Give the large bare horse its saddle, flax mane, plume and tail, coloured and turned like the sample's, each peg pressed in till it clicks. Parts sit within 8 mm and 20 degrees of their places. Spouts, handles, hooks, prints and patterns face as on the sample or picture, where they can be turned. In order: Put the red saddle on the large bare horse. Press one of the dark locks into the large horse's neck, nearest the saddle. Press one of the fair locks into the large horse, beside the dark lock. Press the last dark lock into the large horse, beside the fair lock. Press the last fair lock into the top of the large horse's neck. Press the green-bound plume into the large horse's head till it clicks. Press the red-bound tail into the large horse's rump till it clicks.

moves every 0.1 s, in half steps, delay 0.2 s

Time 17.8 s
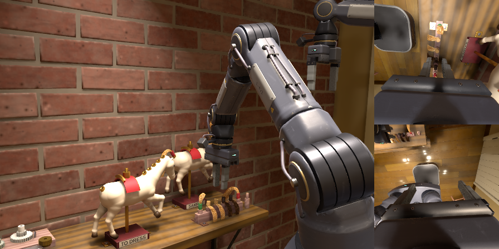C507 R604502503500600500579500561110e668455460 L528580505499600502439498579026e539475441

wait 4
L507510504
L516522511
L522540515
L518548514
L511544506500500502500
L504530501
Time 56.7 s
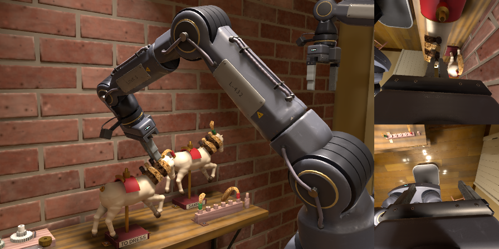C507 R604501503500600500579500561110e668455460 L480551479543584534438500579009e507474409

hold
L507506504500500500517
L504504501
L502500498
hold
L502500498
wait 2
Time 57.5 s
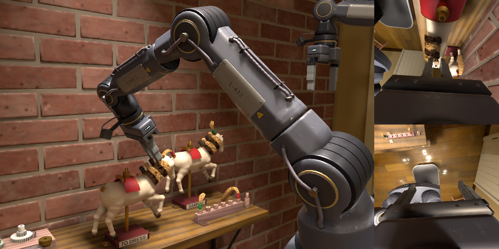C507 R604502503500600500579500561110e668455460 L480552479543584533439500579026e507474409

hold
hold
L495484493
L490470488
L492454490
L504450499497500504504
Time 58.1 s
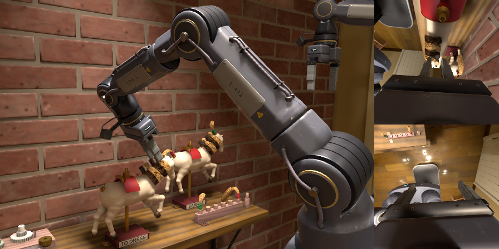C507 R604502503500600500579500561110e669455460 L480551479543584534439500579026e508474408

L532454521492500511500
L559462539487500516500
L579470553483500523500
L585478554478500530500
L587488554475500532500
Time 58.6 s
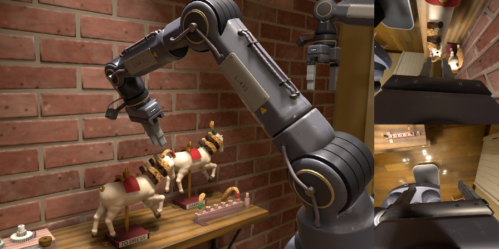C507 R604502503500600500579500561110e668455460 L484540482538588529438500579027e513469408

L585504552475500532500
L577532542477500532500
L564558527477500532500
L549582512475500532500
L536598501475500532500
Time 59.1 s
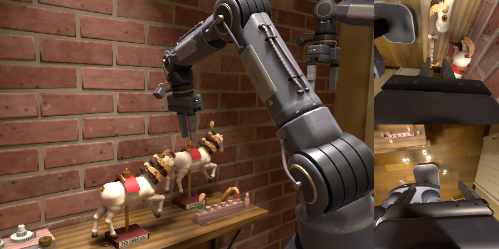C507 R604502503500600500579500561110e668455460 L505540495513599510438500579030e529464420

L528606493478500528500
L522602490483502523500
L514590491489500516500
L506576491494500509500
L499554494
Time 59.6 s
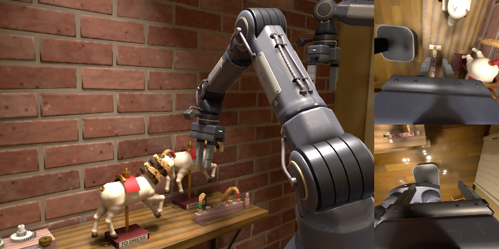C507 R604502503500600500579500561110e668455460 L514564496487599490439500579030e541469435

L497534493
L497514495500500500500
hold
hold
L500498498
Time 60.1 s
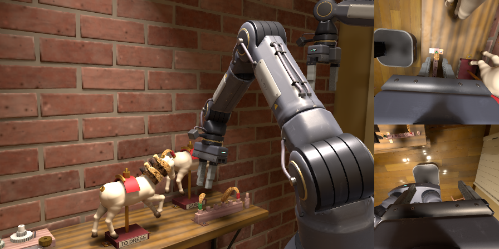C507 R604502503500600500579500561110e668455460 L515577495483598487439500579030e543474441

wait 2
L499510496
L497522495e488512508
L493540493
L491550492
L492552490
L493544493
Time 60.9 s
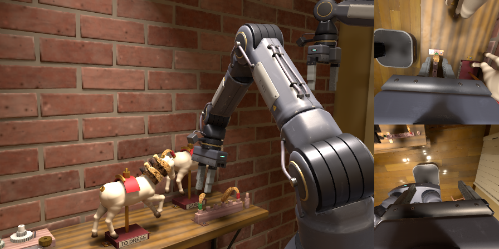C507 R604502503500600500579500561110e668455460 L514581495483598487439500579030e541476443

L495532493
L495520495
L497510495
L500504498
hold
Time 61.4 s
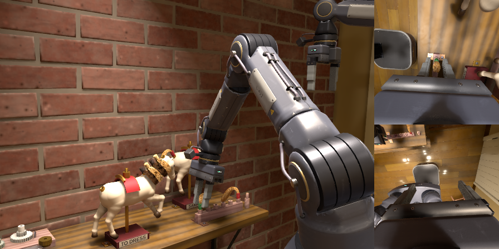C507 R604502503500600500579500561110e668455460 L512592493483598487439500579030e539480446

L500498500500500500470
L500498498
hold
hold
hold
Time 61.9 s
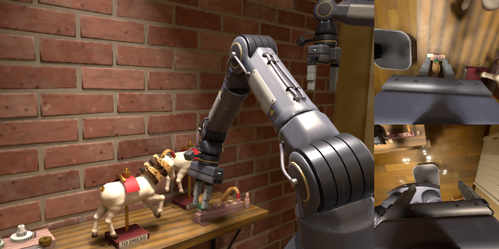C507 R604502503500600500579500561110e668455460 L512592493483598487439500579030e539481447

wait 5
L498498498
hold
hold
L498482498
L500462498
L505432503
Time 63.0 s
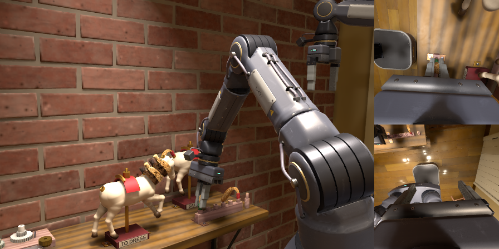C507 R604502503500600500579500561110e668455460 L512592493484598487439500579010e539481447

L513412507
L516394511
L514388511
L504384509503500496500
L491386502506500491500
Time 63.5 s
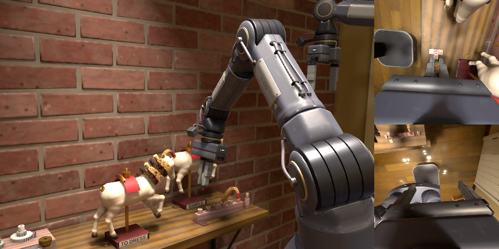C507 R604502503500600500579500561110e668455460 L514572495483598487439500579010e542473440

L476388497511500484500
L465394493517500479500
L454400486519500475500
L445408479519500475500
L431428468520500473500
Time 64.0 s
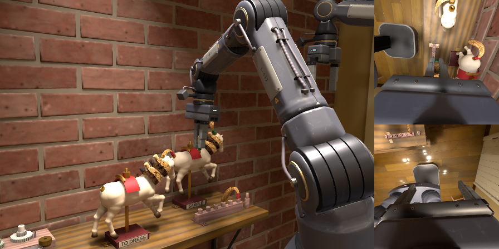C507 R604502503500600500579500561110e668455460 L509544496495600497439499579010e538465428

L421456457519500475500
L413484448520500473500
L414506444519500475500
L423520446517500479500
L434528452513500484500
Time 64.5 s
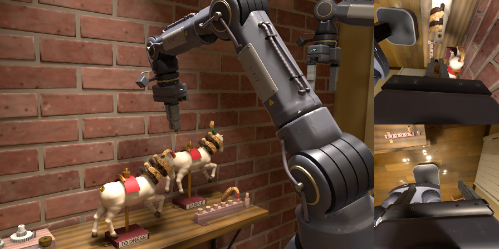C507 R604502503500600500579500561110e668455460 L490531486518597514439500579010e525464415

L459540471508500489500
L484548491
L504542503500500498500
L511530506
L509514504
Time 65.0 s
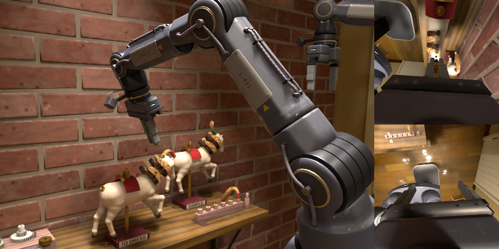C507 R604502503500600500579500561110e668455460 L479541479528593522439500579010e515468410

L506504501
L502498498
hold
hold
L506506501
L511514506
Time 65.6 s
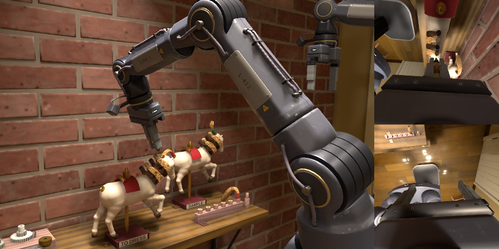C507 R604502503500600500579500561110e668455460 L480544479528593522439500579012e515469411

L514520509
L513520507
L511520506
L511518506
L507510504
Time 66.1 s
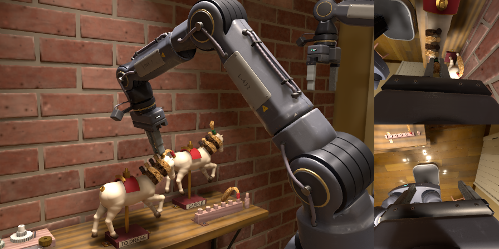C507 R604502503500600500579500561110e668455460 L482548481528593522439500579013e515469412

L507510504500500500500
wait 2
L509514504
L511518506
L513520507
L513522507
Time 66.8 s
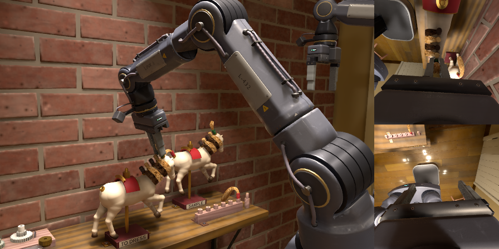C507 R604502503500600500579500561110e668455461 L482549482527594522438499579013e515469413

hold
hold
L507512504
L502504498498500498517
L500500498
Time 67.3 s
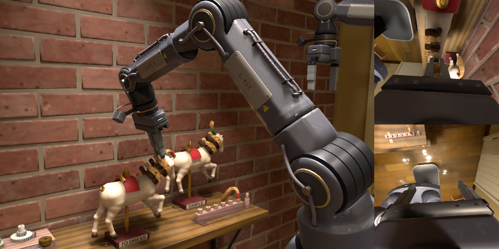C507 R604502503500600500579500561110e668455460 L483549482527594523438499579013e516469413

hold
L500498498
hold
hold
hold
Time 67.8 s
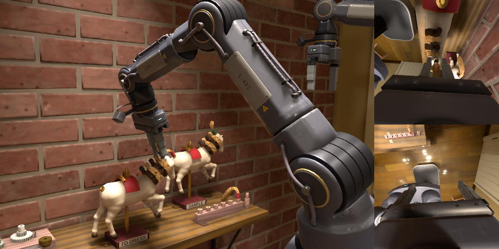C507 R604502503500600500579500561110e668455461 L483549482528593522438500579030e516469413

hold
hold
L495484495
L490464490
L485440485
L487428485
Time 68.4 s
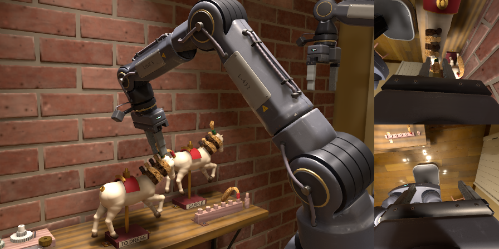C507 R604502503500600500579500561110e668455460 L482547481528593522438500579030e515469413

L503430496500502502500
L528442514501506504500
L558462534502518511500
L581480551503532517500
L591498555503544523500
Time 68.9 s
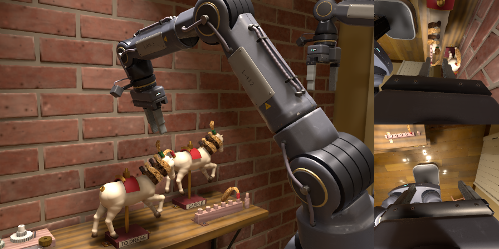C507 R604502503500600500579500561110e668455460 L483531481527594522441498581030e518467410

L589510553502552529500
L585522544504554531500
L585534542504556531500
L579546534504554529500
L577556532504556531500
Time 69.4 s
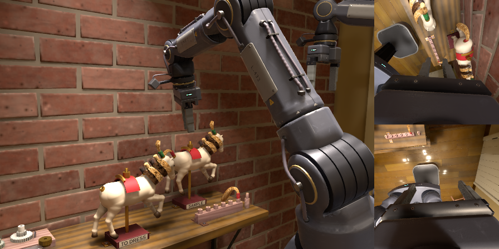C507 R604502503500600500579500561110e668455460 L505533495512598516480487597030e528463414

L574562527504556531500e524498521
L574564527504556531500e523502525
L574566527504554529500
L572564527506554530500
L572564527506554530500
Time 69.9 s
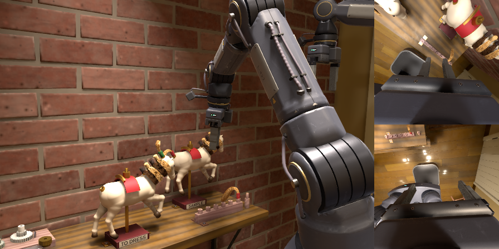C507 R604502503500600500579500561110e668455460 L524549503493598517533486593030e535462419

L572564527504554529500
L576568530503550527500
L574572529503540523500
L556572528503526515500
L528566524502514509500
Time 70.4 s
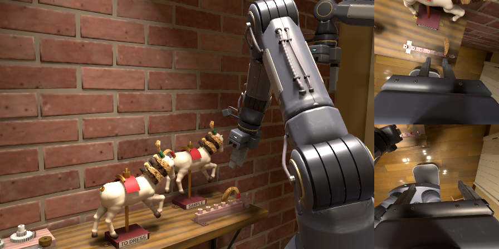C507 R604502503500600500579500561110e668455460 L543566511479594527573497568030e546464430

L507552518
L500536510
L497514504
hold
hold
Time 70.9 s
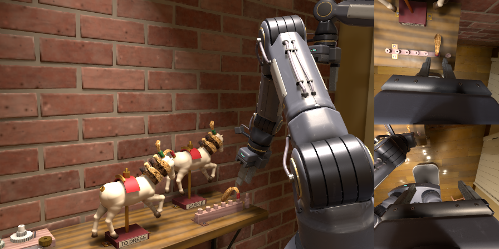C507 R604502503500600500579500561110e668455460 L548580516476592530579501561030e554471441

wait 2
L495514503
L492532509
L487548514
L487550516
L487544512
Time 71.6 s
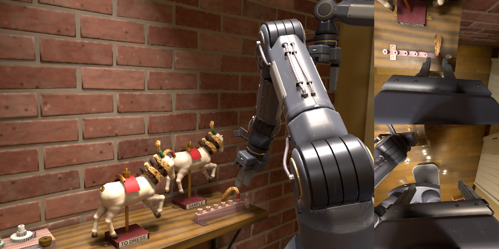C507 R604502503500600500579500561110e668455460 L547583517476592530579500561030e554474444

L493530507
L498514502
L498504500
hold
L498498498500500498470
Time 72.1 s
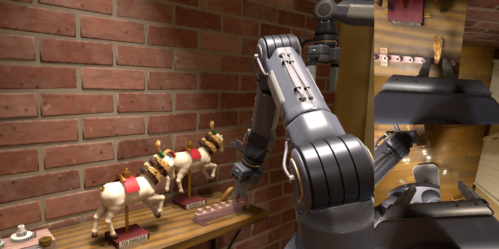C507 R604502503500600500579500561110e668455460 L545593520476592530579500561030e555480450

hold
hold
hold
hold
hold
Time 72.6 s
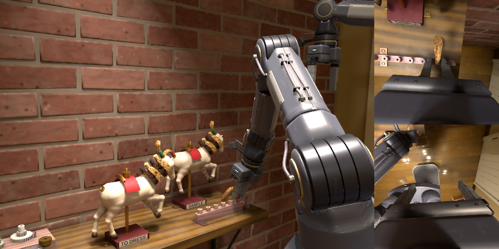C507 R604502503500600500579500561110e668455460 L545593520477592531579500561017e554480450

hold
L500498498
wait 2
L500484498
L499464496
L492438488500498500500
L484420476500494498500
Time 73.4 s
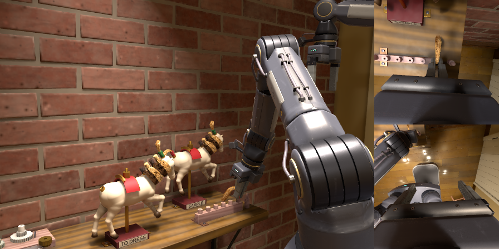C507 R604502503500600500579500561110e668455460 L545592520477592530579500561006e554480449

L472412459500478492500
L464414446497462485500
L459422441496450479500
L459428441497442477500
L459434439497438477500
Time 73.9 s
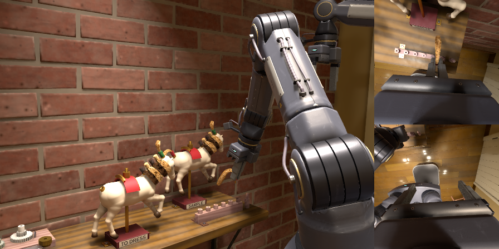C507 R604502503500600500579500561110e668455460 L540573513478594527569496572006e548469437

L456436436497436477500
L452444437497438477500e466480444
L450450437497438475500
L444458435497438475500
L442464435495438476500
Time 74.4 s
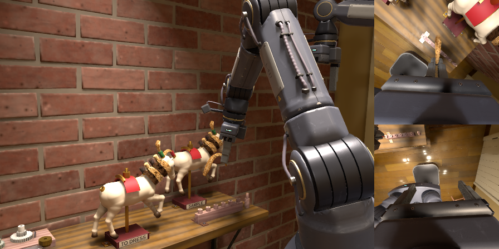C507 R604502503500600500579500561110e668455460 L529556498487598515521488597006e541461421

L437472436495438476500
L435478438497440477500
L428484434496442479500
L424490433498446481500
L418496430499460485500
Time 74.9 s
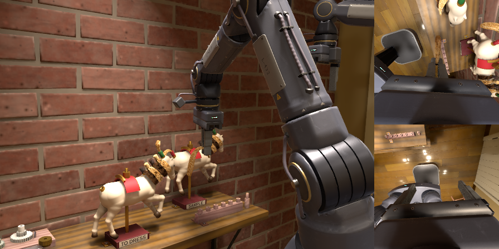C507 R604502503500600500579500561110e668455460 L514548482503600508465493593006e534458409

L416498430500480492500
L410498429498492498500
L410498429
L408500428
L412500433500500500500
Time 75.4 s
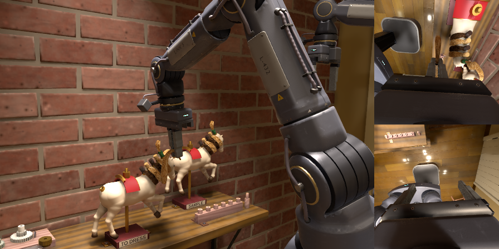C507 R604502503500600500579500561110e668455460 L493547465511599509439500579006e528458400

L408504440
L402508449
L395514464
L395516483
L398522498
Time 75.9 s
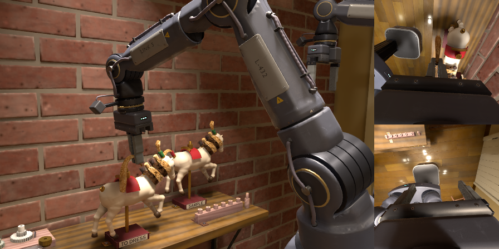C507 R604502503500600500579500561110e668455460 L468548449511599509438500579006e520462399

L410524510
L435532517
L461536519
L489534516
L504526511
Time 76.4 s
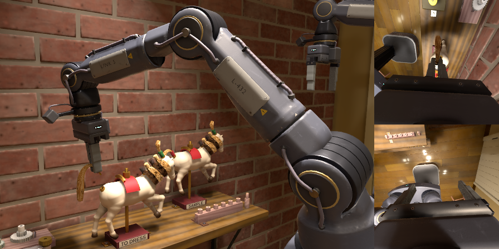C507 R604502503500600500579500561110e668455460 L446553448512599508438501579006e505476409

hold
L504504501
hold
hold
hold
hold
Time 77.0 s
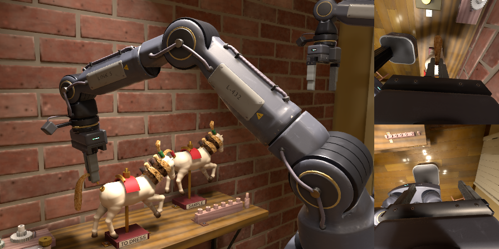C507 R604502503500600500579500561110e668455460 L443560451511599509438500579009e503479411

hold
L504498499
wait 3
L506506501
L511514504
L515518507
L515518507
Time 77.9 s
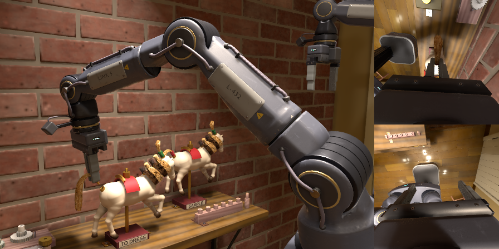C507 R604502503500600500579500561110e668455460 L444560451511599509438500579009e504479411

L513518507
L513518507
L509512504
hold
L508506502
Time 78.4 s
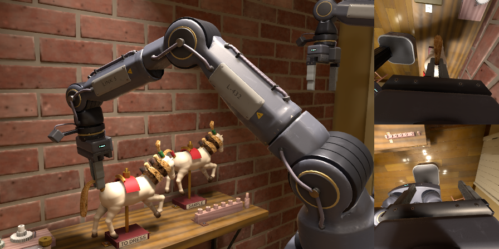C507 R604502503500600500579500561110e668455460 L446565453510599509438500579009e504479412

hold
L508506502500500500519
L506502501
L502498500
hold
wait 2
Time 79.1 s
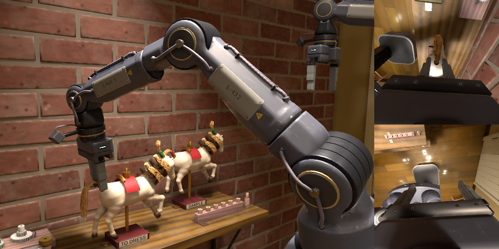C507 R604502503500600500579500561110e668455460 L446565453511599509439500579028e504479412

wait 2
L500484498
L499466496500500500540
L497442493500500500540
L498426489500500500540
L501410484500500500539
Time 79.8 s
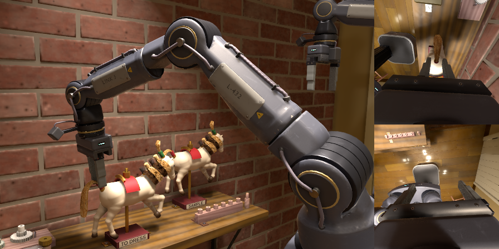C507 R604502503500600500579500561110e669455460 L446562453511599509438500579028e504478411

L507408477
L513422476
L515434478
L513454484
L508470489
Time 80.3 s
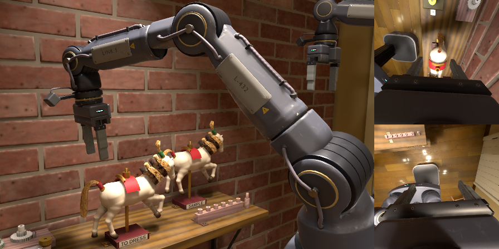C507 R604502503500600500579500561110e668455460 L446542449511599509438500579070e509473407

L505486495
L503494496
hold
hold
hold
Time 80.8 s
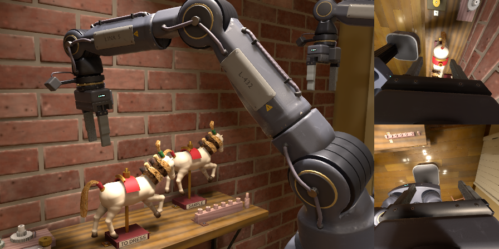C507 R604502503500600500579500561110e668455460 L448535447511599509438500579070e511470405

hold
hold
hold
hold
hold
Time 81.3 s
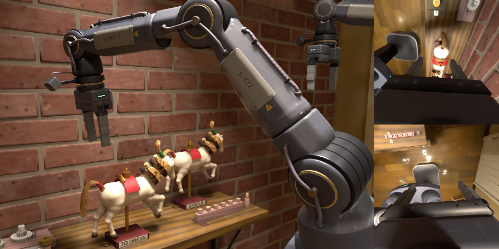C507 R604502503500600500579500561110e668455460 L448535446511599509438500579070e511470405

hold
hold
hold
hold
hold
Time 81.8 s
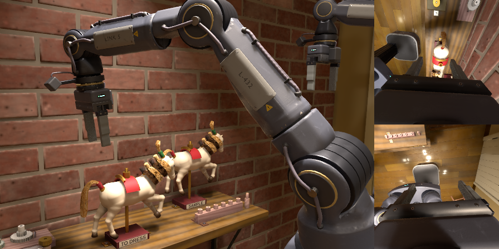C507 R604502503500600500579500561110e668455460 L448535446511599509438500579070e511470405

done
